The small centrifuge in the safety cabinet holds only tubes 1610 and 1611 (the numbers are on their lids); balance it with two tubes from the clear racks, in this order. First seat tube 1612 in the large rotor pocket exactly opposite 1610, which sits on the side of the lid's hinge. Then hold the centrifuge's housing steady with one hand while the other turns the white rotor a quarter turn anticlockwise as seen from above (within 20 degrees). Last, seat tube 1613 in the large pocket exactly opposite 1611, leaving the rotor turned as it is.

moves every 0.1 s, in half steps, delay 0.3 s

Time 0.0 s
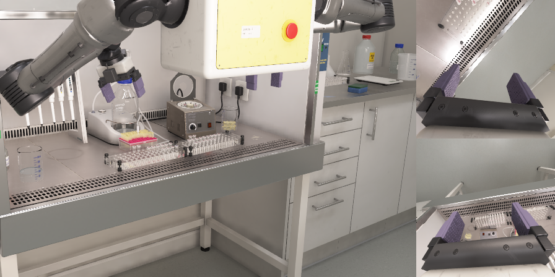C516 R546569638500600500420500440094e627511636 L442575615530594516591476467094e395555537

hold
R500504500 L500504500
R500514500e500514500 L500514500e500514500
R500530500e500530500 L500530500e500530500
R500542500e500542500 L500544500e500542500
R500552500e500548500 L500552500e500546497
R500552500e500548500 L500552500e500546497
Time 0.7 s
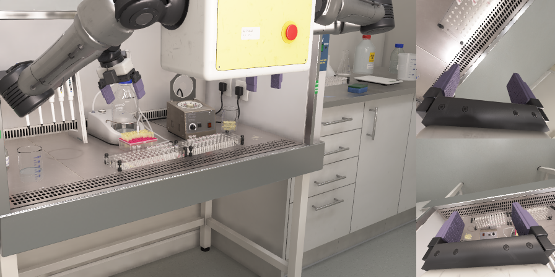C516 R546571638500600500420500440094e627512635 L442577616530594516591476467094e395555537

R500546500e500544500 L500544500e502544499
R500540500e500542500 L500540500e500542500
R500542500e500544500 L500542500e500542500
R500542500e500542500 L500542500e500542500
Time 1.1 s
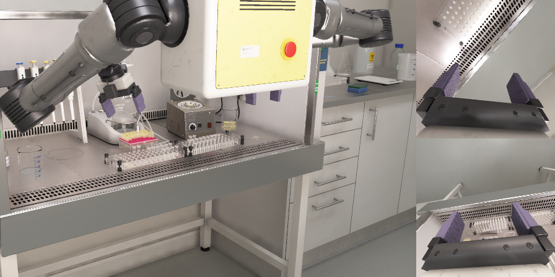C516 R546582638500600500420500440094e627521635 L442588615530594515591476467094e396565537

R500540500e500540500 L500540500e500540500
R500538500e500540500 L500538500e500540500
R500540500e500540500 L500540500e500540500
R500538500e500538500 L500538500e500540500
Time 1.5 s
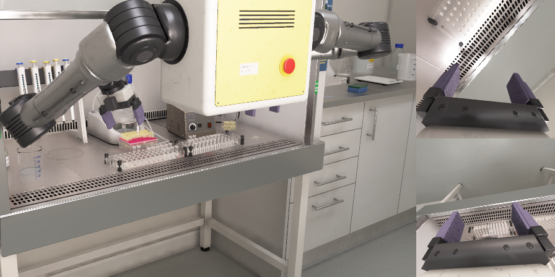C516 R546591638500600500420500440094e627530635 L442596615530594515591476467094e396574536

R500532500e500536500 L500534500e500538503
R500522500e501528502 L500522500e498532504
hold
hold
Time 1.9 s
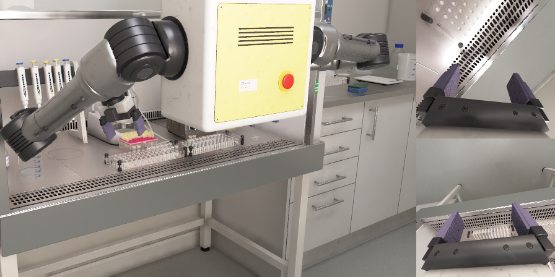C516 R546599638500600500420500440094e627539635 L442605615530594515591476467094e396582536

hold
hold
hold
B500499499
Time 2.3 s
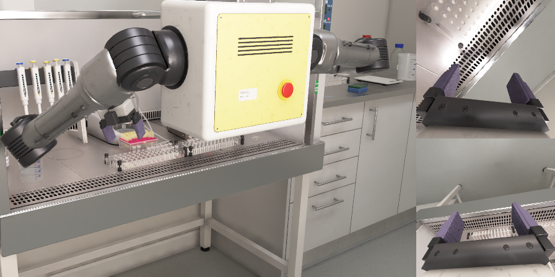C516 R546600638500600500420500440094e627542636 L442606616530594516591476467094e395586537

B500492496
B500481491
B500469485
B500457479
B501448474
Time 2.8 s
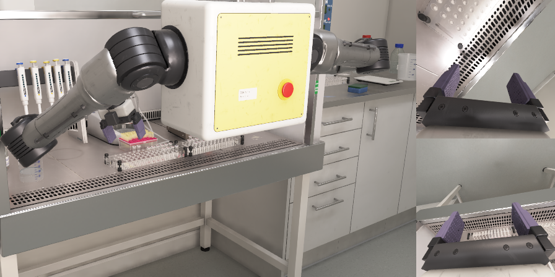C516 R547601638500600500420500440094e628542636 L442606616530594515591477466094e396586538

B503441471
B504436469
B505433467
B507433467
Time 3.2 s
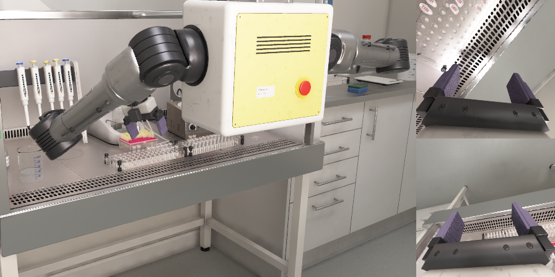C516 R566601646500600500417500445094e647542639 L461606630531594514589476461094e410586555

B509435468
B509440470
B509447473
B509456478
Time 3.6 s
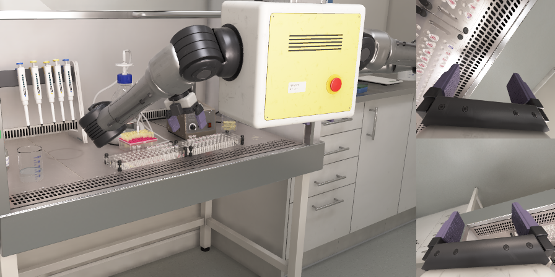C516 R599601659500600500412500453094e678542644 L492607653532594511585476453094e434586583

B508465483
B506477488
B503489494
hold
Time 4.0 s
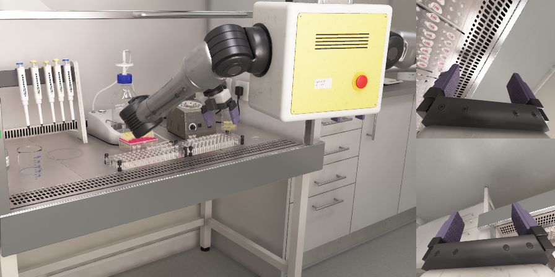C516 R626601669500600500408500460094e704542648 L519607672533594508581476446094e456586606

hold
hold
hold
hold
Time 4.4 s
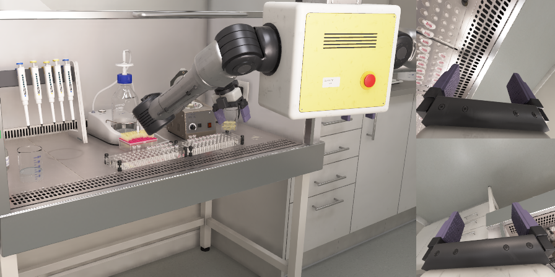C516 R633601672500600500407500462094e711542649 L527606677533594507580476445094e462586613

hold
hold
hold
hold
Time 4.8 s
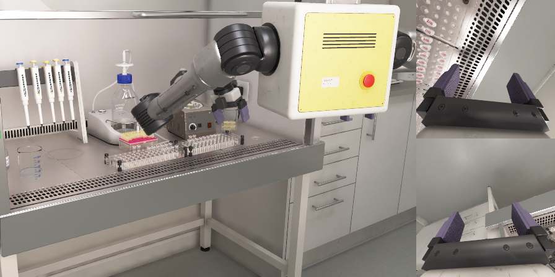C516 R633601672500600500407500462094e710542649 L526606677533594507580476445094e461586612

hold
L498500507503496500500
L494500515506490501500
L491500524510484500500
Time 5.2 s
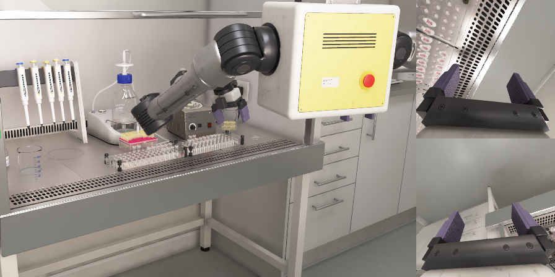C516 R633601672500600500407500462094e710542649 L526606677533594507580476445094e461586613

L488500534516476501500e493496498
L482498543520472500500e490492497
L477494549524468499500e489492496
L470490557529464499500e490494493
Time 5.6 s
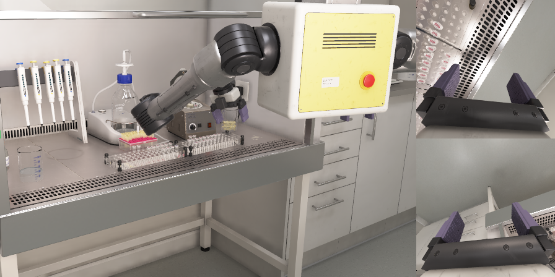C516 R633601672500600500407500462094e710542649 L525606680532594513583479449094e461586612

L468484564533460498500e490494493
L464476569538460494500e488492494
L460466570544460492500e486492491
L457456569550462490500e484492489
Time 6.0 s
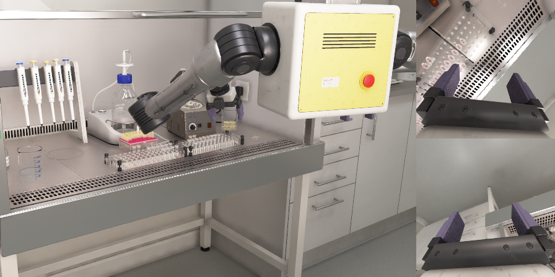C516 R633601672500600500407500462094e710542649 L520605690526590536593486467094e459585611

L459444565553466488500e484492489
L462436560556474486500e484492489
L465426553560480483500e483490488
L471420541560488483500e482490486
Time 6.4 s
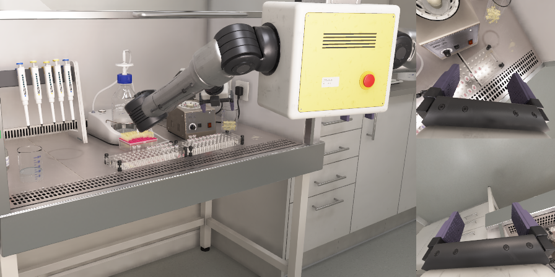C516 R633601672500600500407500462094e710542649 L512599704516572567599487491094e457583610

L481418529558498484500e482490486
L493420518556508486500e482488486
L502422506553518488500e482486486
L510430493548526494500e481486484
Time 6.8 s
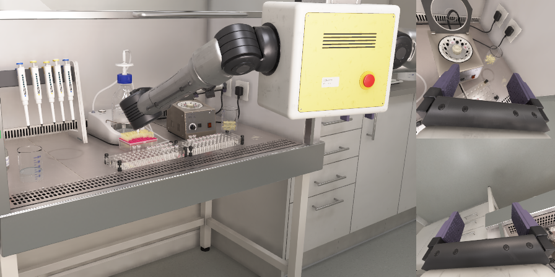C516 R633601672500600500407500462094e710542649 L505584716510537592597478499094e453581608

L519444481540532500500e481486484
L527462473529538506500e481486484
L531480467520542510500e482486486
L531498465511542514500e484486485
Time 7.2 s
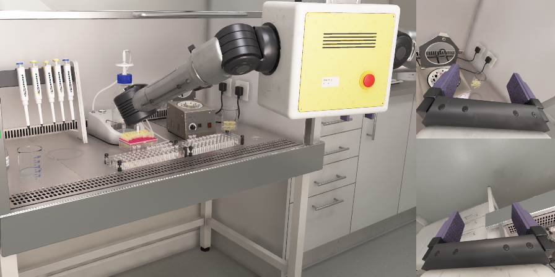C516 R633601672500600500407500462094e710542649 L505568717522499597594474478094e449578605

L529516461501542519500e484486485
L523534461493538525500e484486485
L515550459486534528500e484486485
L503562463478528531500e485484486
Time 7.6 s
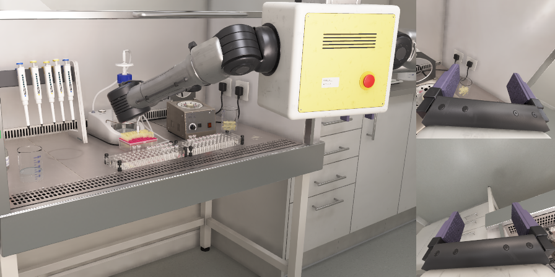C516 R633601672500600500407500462094e710542649 L511563711550487586585485449094e445575601

L492568466475522533500e488486487
L481570471472514536500e488486487
L471570474469508535500e487484490
L462568476471504534500e489488488
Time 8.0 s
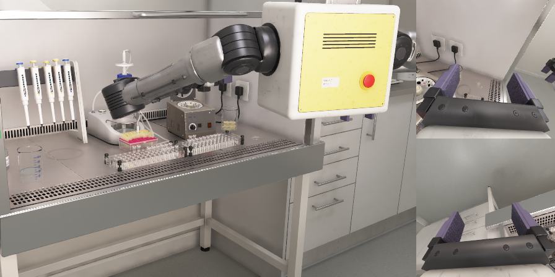C516 R633601672500600500407500462094e710542649 L514572702570506571571495430094e442572598

L455564479471498531500e489488488
L452556483474494529500e490488490
L454548485477492527500e492490493
L455540486481492524500e494494492
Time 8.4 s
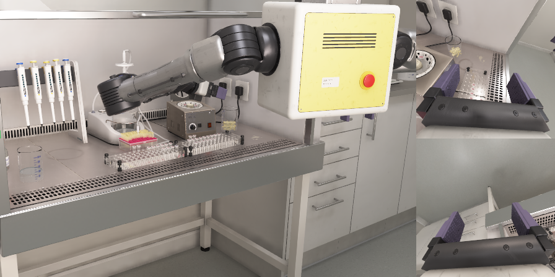C516 R633601672500600500407500462094e710542649 L508587697569538561567497426094e439569595

L460532490484490522500e495494494
L467524492486492518500e496492498
L474518495490494513500e498496497
L481512494493494508500
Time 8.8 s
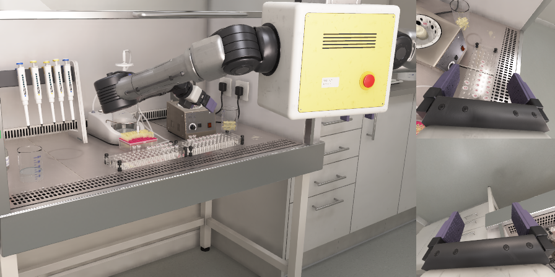C516 R633601672500600500407500462094e710542649 L498598693557561556571498430094e438567593

L490506497496496505500
L497502500
hold
hold
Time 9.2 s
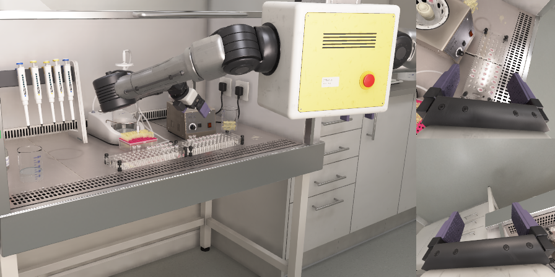C516 R633601672500600500407500462094e710542649 L492602692547570554575499434094e437566592

hold
R488500517501504504460 L499514508500500500460
R470500537500510510460 L495528521500500500460
R454500559500518517460 L492540533500500500460
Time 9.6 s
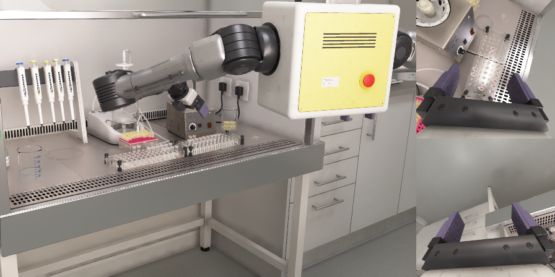C516 R633601672500600500407500462094e710542649 L492602692546571553576500435094e437566593

R442500573501522522500 L491544539502500499460
R435500573502524526460 L492540533500500500460
R432500563502522526460 L494528522500500500461
R433500547503522528460 L496514511
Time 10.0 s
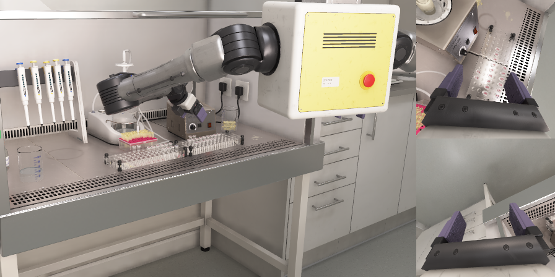C516 R626601681491600500405492471082e707551651 L491608697546571553576500434078e439569595

R434502532504522529460
R434504514504520529460
R433504497504518529460
R434504482507518530460
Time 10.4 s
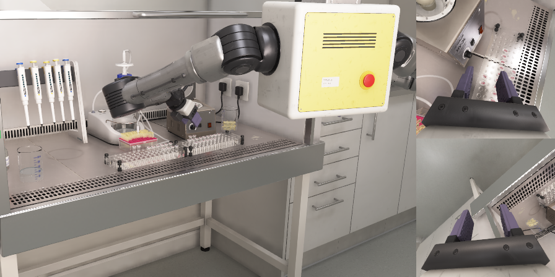C516 R612601693472596504405473486054e699567656 L490613701547571553575500434042e442572599

R436504470508516531464
R435506459508514531500
R435506453507514532500
R434504452507514532500
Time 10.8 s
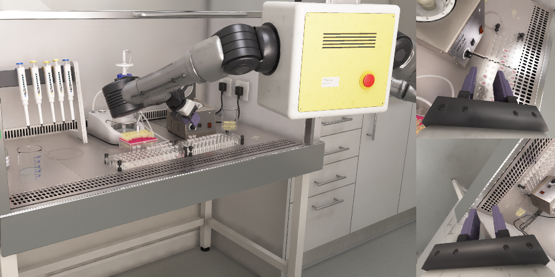C516 R598602692454588513411454498023e694576656 L490613701547571553575500434035e442572599

R435502456507514532500
R432500468507514532500
R429498481507514532500
R424496502507512532500
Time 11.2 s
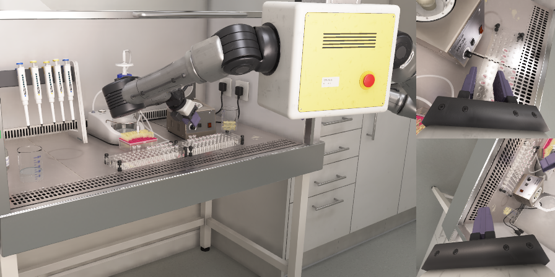C516 R584603682437574523425434503000e689588649 L490613701547571553575500434035e442572599

R420494520507512532500
R420488547505510531500
R421484568503508528500
R426482582502506523500
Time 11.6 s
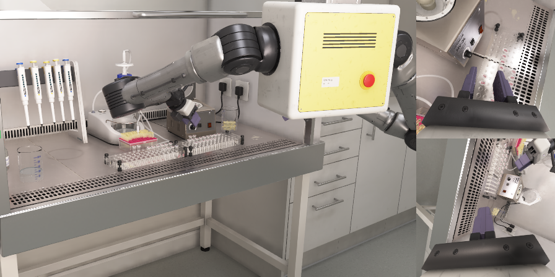C516 R569602680424556532443418507000e678603640 L490613700547571553575500434035e442572599

R430482587502506523500
R433484587501504522500
R434484586501504522500
R434482586501506522500
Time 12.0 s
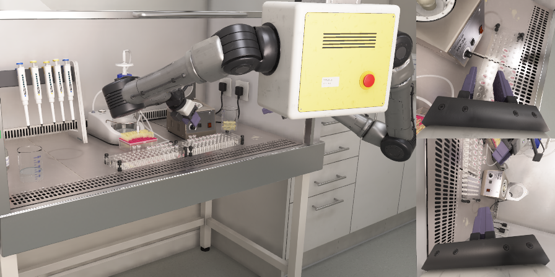C516 R552599694416540538460409508000e661612642 L490613701547571553575500434035e442572599

R434484586501506522500
R436490582501504519500e436484545
R442496573501504514500e443480544
R455506553502504509500
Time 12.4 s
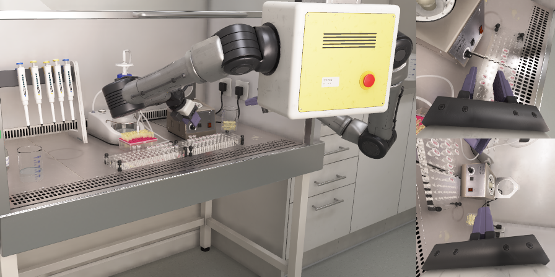C516 R538595711413526541475403508000e645613651 L490613701547571553576500434035e442572599

R469514533
R485512514500500500500
hold
hold
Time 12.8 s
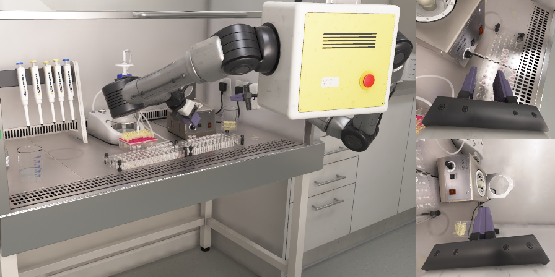C516 R526595725412517544485401508000e632610659 L490613701547571553575500434035e442572599

hold
L500516500500500500497
L502532499
L503542498
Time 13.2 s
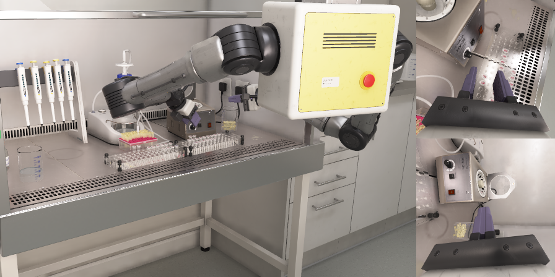C516 R525596726412517543485401508000e631609660 L490613701547571553575500434035e442572599

L500542497501500502497
L499538498500500500497
L499530498500500500497
L500518500
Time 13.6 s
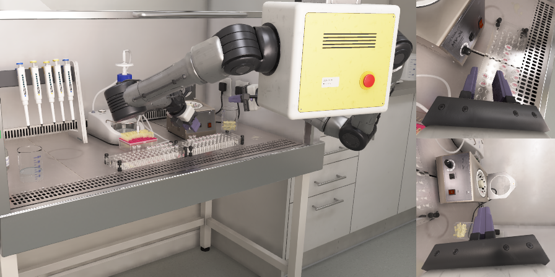C516 R525596726412517543485402508000e631609660 L490620700547571553575500434030e444574599

hold
hold
L500500500500500500497
hold
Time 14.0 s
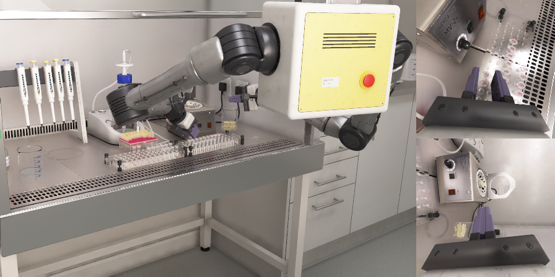C516 R525596726412517543485402508000e631609660 L490625700547571553575500434027e445577599

L500500500500500500497
hold
L500498500500500500497
hold
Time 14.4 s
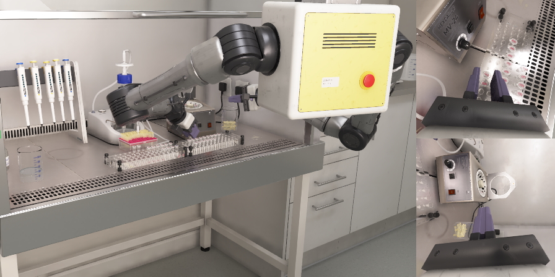C516 R525596726412517543485401508000e631609660 L490625700547571553575500434021e445577599

L500500500500500500497
hold
hold
hold
L500480500
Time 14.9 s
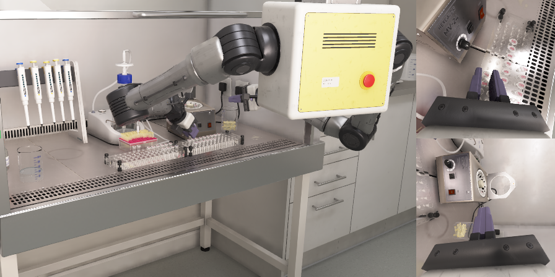C516 R525596726412517543485401508000e631609660 L490625700546571553575500434017e445577599

L500458500
L498440501498494501500
L497438502497486500500
L498444507497476500500
L497454510494470499500
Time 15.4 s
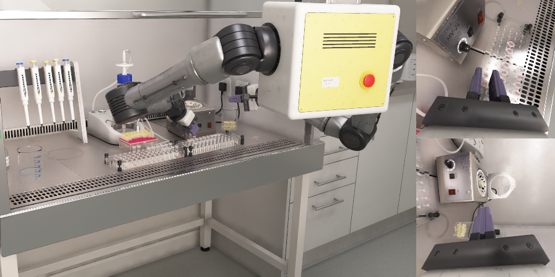C516 R525596726412517543485402508000e631609660 L490621700547570554575500434017e444575599

L497460510494468499500
L494460509494466499500
L496462511494466499500
L497464512494466499500
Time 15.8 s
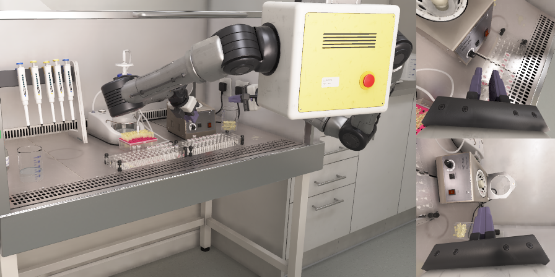C516 R525596726412517543485401508000e631609660 L490610701538572558585498447017e442570599

L498468517494466499500
L499470518493466500500e511490529
L499474523493466500500e513488535
L500476527494466499500
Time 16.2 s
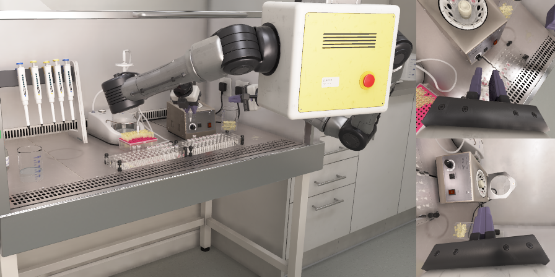C516 R525596726412517543485401508000e631609660 L489602703523574563595496469017e442569601

L499482533494466499500
L502486536494466499500
L502490543493466500500
L502492546493466500500
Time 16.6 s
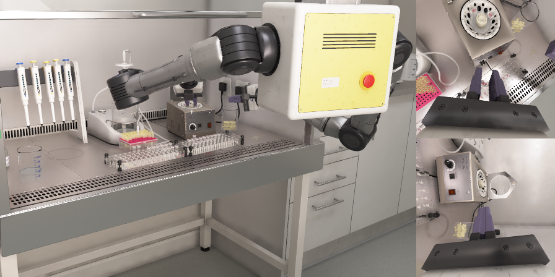C516 R525596726412517543485402508000e631609660 L488596708508577563600495494017e445567608

L504494549494466499500
L504496549496466501500
L504496549496466501500
L503496548494466499500
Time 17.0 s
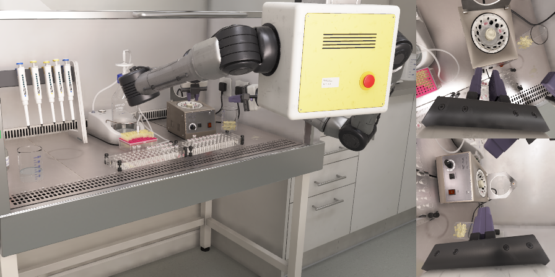C516 R525596726412517543485401508000e631609660 L489594717493580559598495519017e452566619

L503494548494466499500
L503494548493466500500
L505494546496468501500
L505496541496470501500
